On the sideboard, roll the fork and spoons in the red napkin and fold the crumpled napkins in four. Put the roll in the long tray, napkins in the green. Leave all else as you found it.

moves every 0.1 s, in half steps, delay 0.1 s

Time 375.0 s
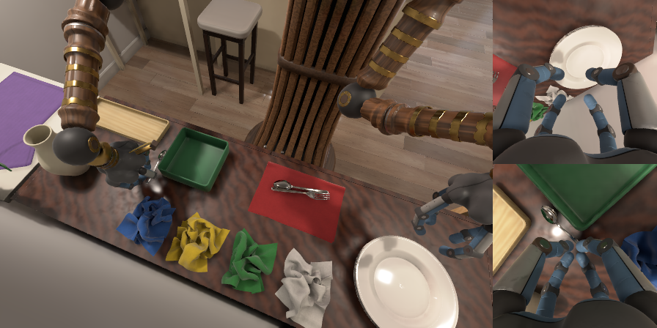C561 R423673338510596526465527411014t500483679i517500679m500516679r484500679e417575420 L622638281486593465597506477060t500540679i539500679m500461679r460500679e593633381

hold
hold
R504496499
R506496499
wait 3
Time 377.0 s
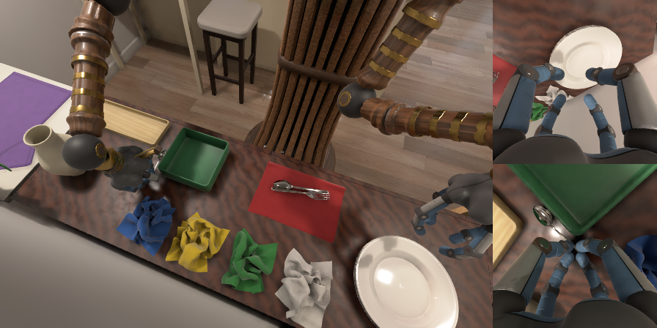C561 R424679338510596526465527411014t500483679i517500679m500516679r484500679e419578419 L622639281486593465597506477060t500540679i539500679m500461679r460500679e593633381

hold
Rm500501500
hold
R502500501
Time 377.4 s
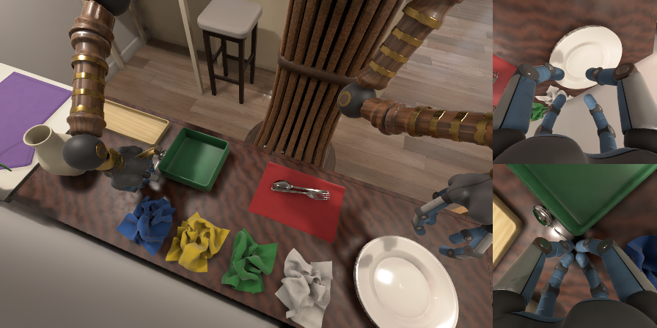C561 R424679338510596526465527411013t500483679i517500679m500516679r484500679e419578419 L622639281486593465597506477060t500540679i539500679m500461679r460500679e593633381

R502502501
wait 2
Rm499502502
Rm499503502
hold
Rm500504502
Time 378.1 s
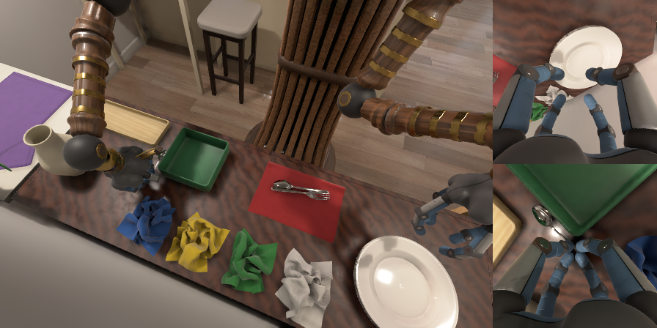C561 R424680338510596526465527411012t500483679i517500679m500515678r484500679e419578419 L622639281486593465597506477060t500540679i539500679m500461679r460500679e593633381

R502498500
R498498500m500505503
R493500497
R487500497m499506503
R483498496
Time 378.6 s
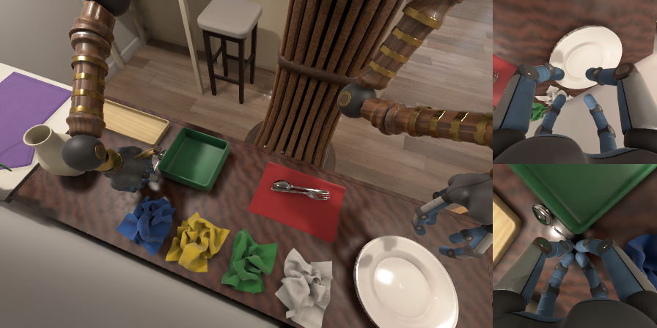C561 R423680338510596526465527411011t500483679i517500679m501514678r484500679e419578419 L622639281486593465597506477060t500540679i539500679m500461679r460500679e593633381

R476498493m498507503
R476500493m499507503
R476498493m500502501
R477498491e503490479
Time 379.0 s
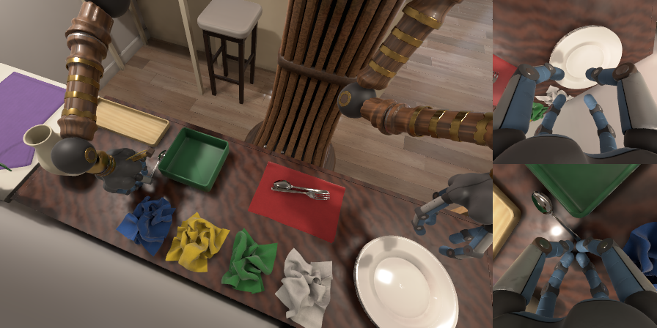C561 R418680337510596526465528411015t500483679i517500679m500517679r484500679e420577417 L622639281486593465597506477060t500540679i539500679m500461679r460500679e593633381

R477498489
R477498489
R479498489m499502501
R481498488
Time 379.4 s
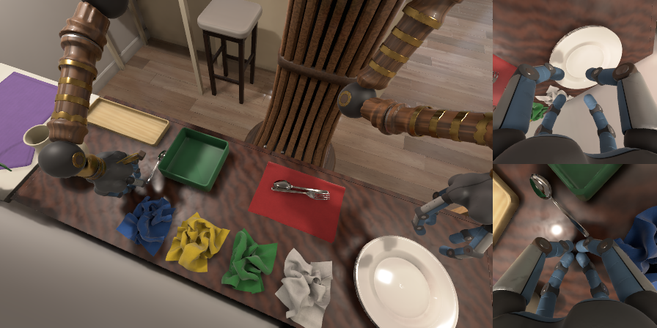C561 R412680334510596526465528411014t500483679i517500679m500517679r484500679e420576413 L622639281486593465597506477060t500540679i539500679m500461679r460500679e593633381

R480498486
R480498486
R480498486
R480498486
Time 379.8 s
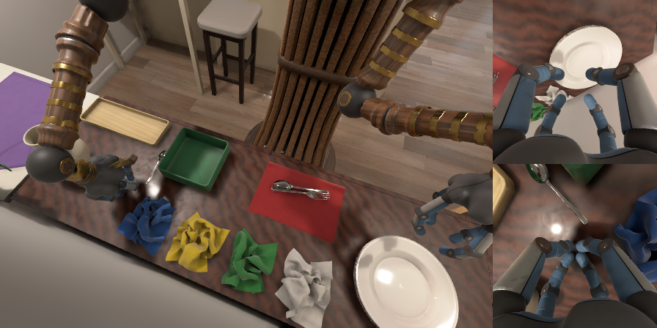C561 R407680331510596526465528411014t500483679i517500679m500517679r484500679e422575408 L622639281486593465597506477060t500540679i539500679m500461679r460500679e593633381

R480498486
R481496488
R481498488m500502500
R483498488m500501500
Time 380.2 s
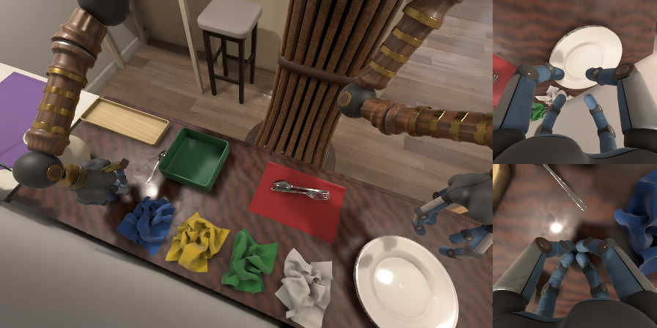C561 R402680327510596526465528411015t500483679i517500679m500518679r484500679e424574403 L622639281486593465597506477060t500540679i539500679m500461679r460500679e593633381

R485498489
R488496493
R493496496m500500501
R498498499m500499500
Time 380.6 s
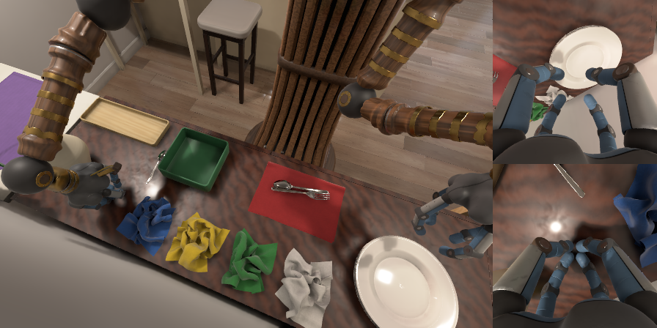C561 R398680325510596526465528411015t500483679i517500679m500518679r484500679e426574398 L622639281486593465597506477060t500540679i539500679m500461679r460500679e593633381

hold
hold
hold
hold
R507496503
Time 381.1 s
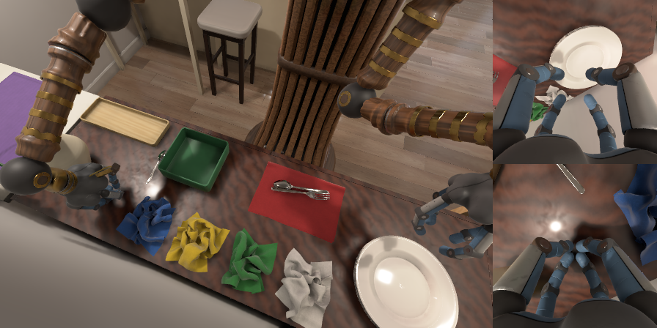C561 R397680324510596526465527411014t500483679i517500679m500517679r484500679e427574397 L622638281486593465597506477060t500540679i539500679m500461679r460500679e593633381

R510494506
R514490509
R519486512e491494512
R524484515e488492517
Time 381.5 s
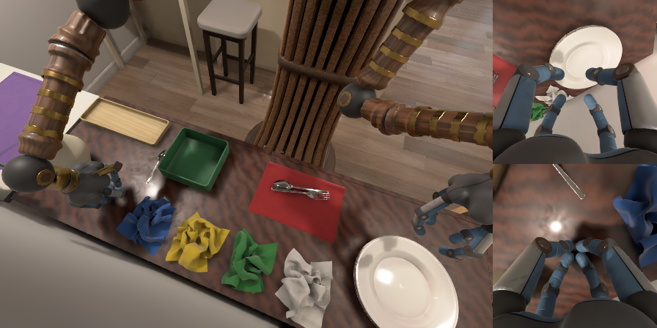C561 R400679325510596526465527411014t500483679i517500679m500517679r484500679e425574400 L622639281486593465597506477060t500540679i539500679m500461679r460500679e593633381

R528484516
R535490518
R539494520
R540496521
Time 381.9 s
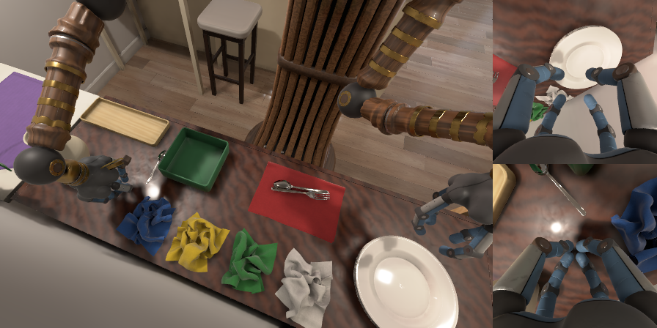C561 R406677329509596525465527411014t500483679i517500679m500517679r484500679e422573407 L622639281486593465597506477060t500540679i539500679m500461679r460500679e593633381

R540498523
R542498523
R542498521e496504517
R541498519
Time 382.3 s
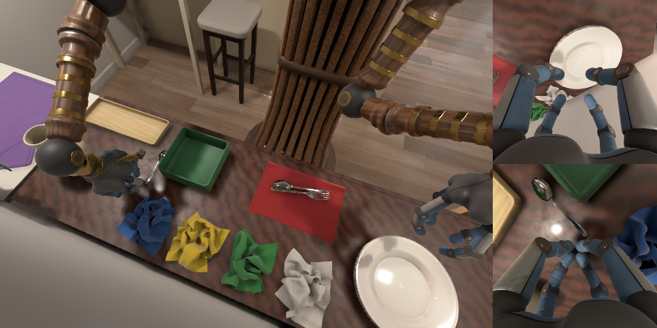C561 R415677334509596525464527411014t500483679i517500679m500517679r484500679e420575414 L622639281486593465597506477060t500540679i539500679m500461679r460500679e593633381

R539498520
R535502518
R526506513
R514510507
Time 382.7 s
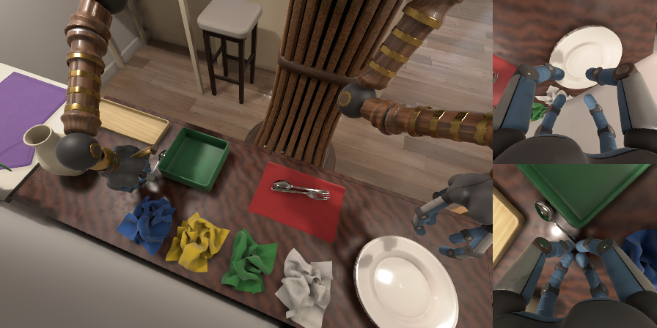C561 R422677338509596526464527411014t500483679i517500679m500517679r484500679e419576419 L622639281486593465597506477060t500540679i539500679m500461679r460500679e593633381

R507510503
R502508501
R502508501
R504506501
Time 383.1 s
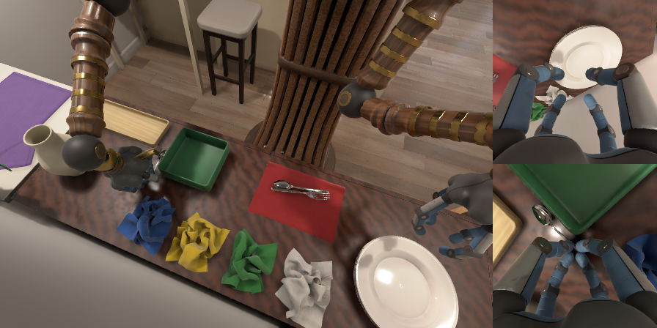C561 R423680338510596526465527411012t500483679i517500679m500515678r484500679e419578419 L622639281486593465597506477060t500540679i539500679m500461679r460500679e593633381

hold
R502502501m500504502
Rm500505503
Rm500506503
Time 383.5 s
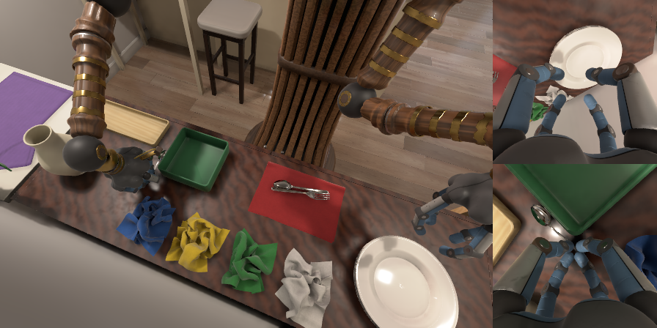C561 R424680338510596526465527411010t500483679i517500679m500513677r484500679e420578419 L622639281486593465597506477060t500540679i539500679m500461679r460500679e593633381

Rm500507504
Rm501508504
R500502502m501509504
R498502500m501510505
R498502499m500511505
R495500497m499512506
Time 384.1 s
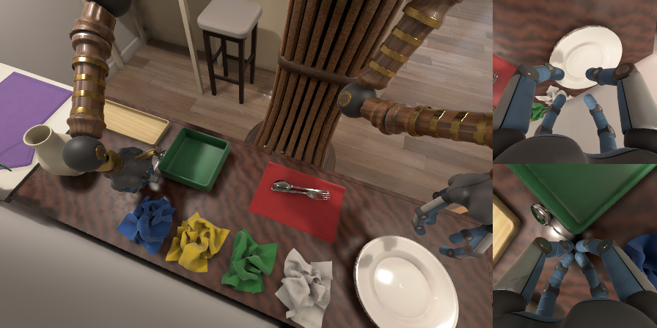C561 R423680338510596526465527411010t500483679i517500679m501513677r484500679e420578419 L622639281486593465597506477060t500540679i539500679m500461679r460500679e593633381

R490500494
R488502493m499513506
R488502493m498514506
R488502493
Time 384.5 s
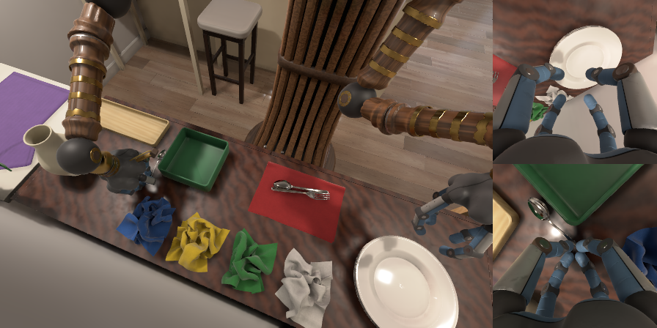C561 R421680336510596526465527411010t500483679i517500679m501513677r484500679e420578417 L622639281486593465597506477060t500540679i539500679m500461679r460500679e593633381

R488502493m498514507
R490502492m499511505
R488500493e504496483
R488500493e502492483
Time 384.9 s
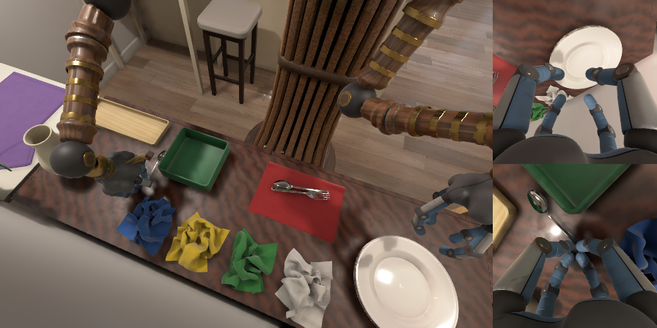C561 R418680334510596526465528411013t500483679i517500679m500516679r484500679e421578414 L622639281486593465597506477060t500540679i539500679m500461679r460500679e593633381

R488502493m498511505
R488502493
hold
hold
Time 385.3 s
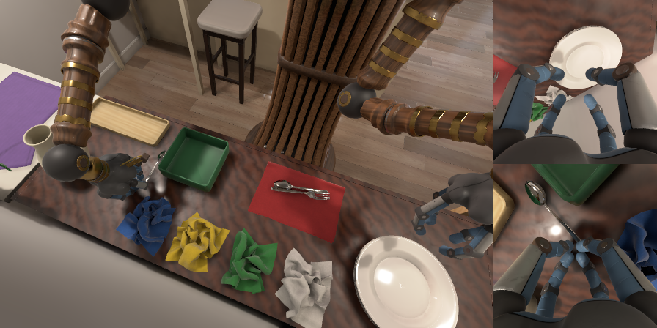C561 R415680332510596526465528411013t500483679i517500679m501516679r484500679e421576412 L622639281486593465597506477060t500540679i539500679m500461679r460500679e593633381

hold
R500498502498500500500
R500496502t500498500i502500500m498513505r498500500
R501492504496500501500
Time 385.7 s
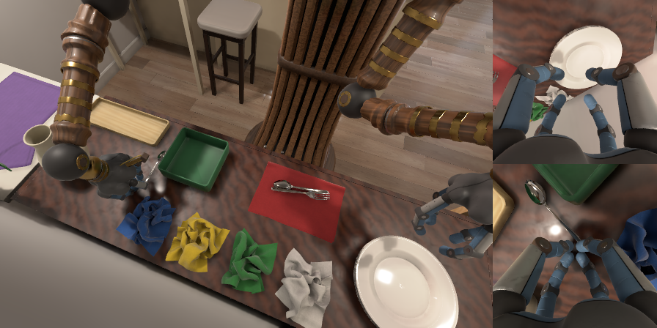C561 R415680332510596525465527410015t500483679i517500679m500518679r483500679e421576412 L622639281486593465597506477060t500540679i539500679m500461679r460500679e593633381

R501488506495500503500t500497500i503500500m498513504r497500500
R501482506493502504500i503500500m499511502r497500500
R504480507493500504500t500498500i503500500r497500500
R507484511491500504500t500496500i504500500m501498497r496500500
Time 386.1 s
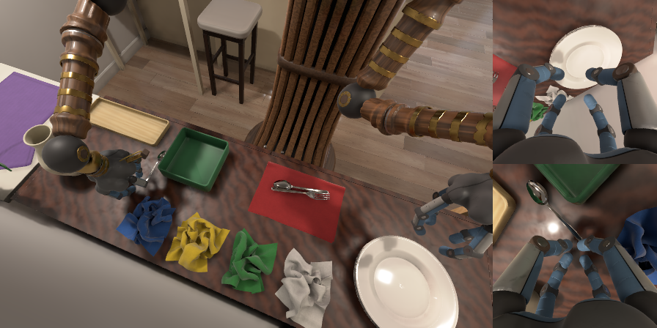C561 R415677333508598521464522409030t500480679i520500679m498530683r480500679e419576417 L622639281486593465597506477060t500540679i539500679m500461679r460500679e593633381

R509488512491500504500t500497500m502493496
R509492510490500502500t500495500i505500500m501496497r495500500
R509496510490500502500t500497500i503500500
R507498513491500504500t500495500i505500500m500503499r495500500
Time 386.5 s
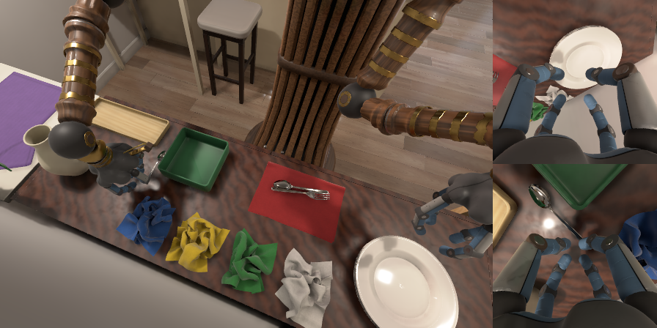C561 R416675335505599514464514408031t500475679i524500678m500526679r476500678e417576425 L622638281486593465597506477060t500540679i539500679m500461679r460500679e593633381

R509498512491500504500t500497500m500502500
R507498513491500504500t500495500i505500500m500505500r495500500e496500526
R507498513490500502500t500497500m500503500
R507498513490500502500t500495500i505500500m500505500r495500500
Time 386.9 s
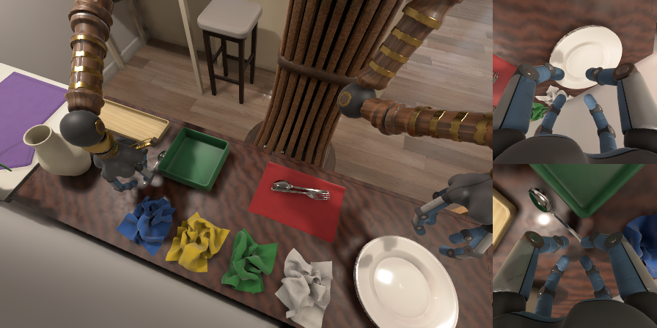C561 R418675337502600506463507407039t500470679i529500678m500529679r471500678e416577432 L622638281486593465597506477060t500540679i539500679m500461679r460500679e593633381

R509502510493500504500t500497500
R508504508495500503500t500497500i504500500m500504500r496500500
R508506508494500501500
R505510505
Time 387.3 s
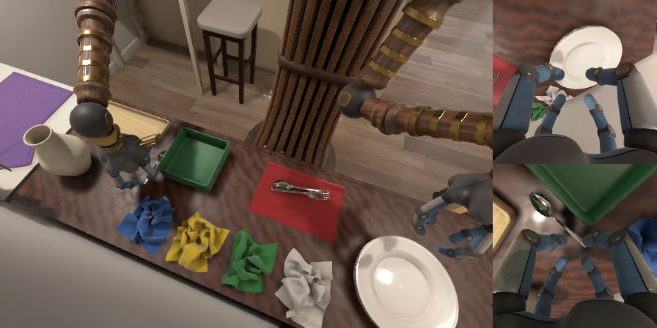C561 R419676339500600501463501407048t500466679i534500678m500534679r466500678e416578439 L622639281486593465597506477060t500540679i539500679m500461679r460500679e593633381

R503514503
R502514501
R502510501
R502504501
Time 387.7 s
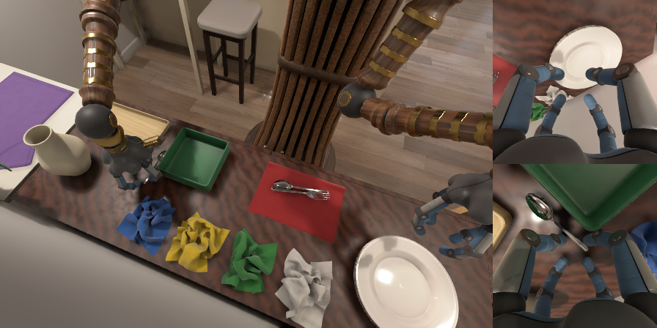C561 R419680339500600500463500407049t500466679i535500678m500535679r465500678e417580440 L622639281486593465597506477060t500540679i539500679m500461679r460500679e593633381

R500500502
hold
R502498501
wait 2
R500498502
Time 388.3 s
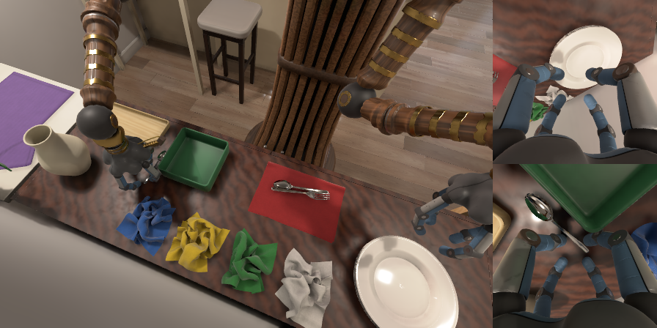C561 R419680339500600500463500407049t500466679i535500678m500535679r465500678e417580440 L622639281486593465597506477060t500540679i539500679m500461679r460500679e593633381

R497500503
R491500506
R490498509
R486498509
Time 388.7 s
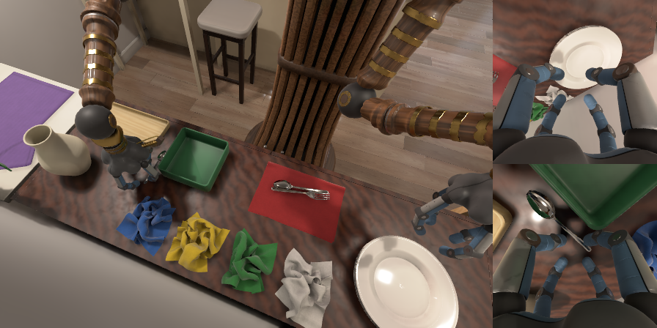C561 R417681340500600500463500407049t500466679i535500678m500535679r465500678e417580440 L622639281486593465597506477060t500540679i539500679m500461679r460500679e593633381

R484498512
R483498514e497494503
R483498514e495492505
R483498516
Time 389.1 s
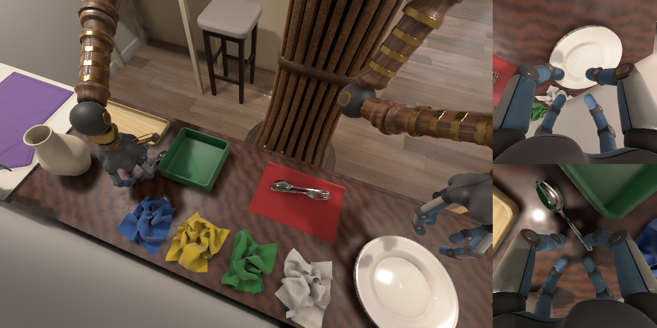C561 R414681342500600500463500407049t500466678i535500678m500535679r465500678e416580443 L622638281486593465597506477060t500540679i539500679m500461679r460500679e593633381

R486498518
R488498517
R488498517
R488498519
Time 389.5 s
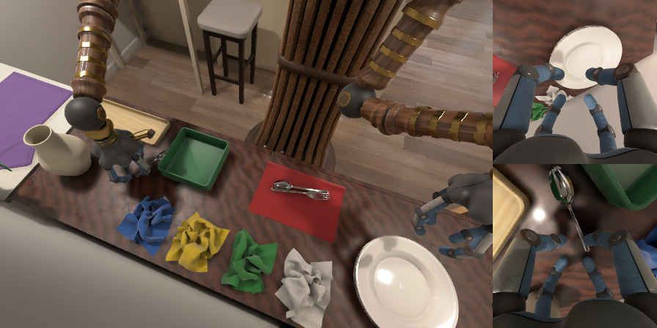C561 R409681346500600500463500407049t500466678i535500678m500535679r465500678e416579446 L622638281486593465597506477060t500540679i539500679m500461679r460500679e593633381

R488498519
R488498519
R488498519
R490498519
